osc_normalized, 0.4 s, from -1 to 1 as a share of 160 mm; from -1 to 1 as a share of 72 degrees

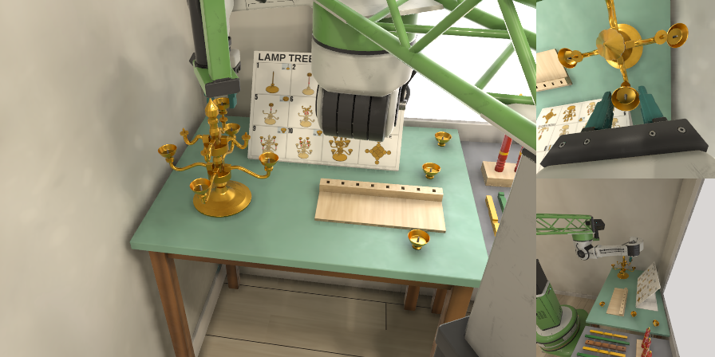R 785 121 239, -4 1 -100, 50 87 -1, 45. Base. Camera -251 315 765, 78 -23 -59, -31 -95 -4

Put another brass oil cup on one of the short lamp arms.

[-0.003, 0.004, -0.099, 0.000, 0.000, 0.000, 0.26, 0.000, 0.000, 0.000]
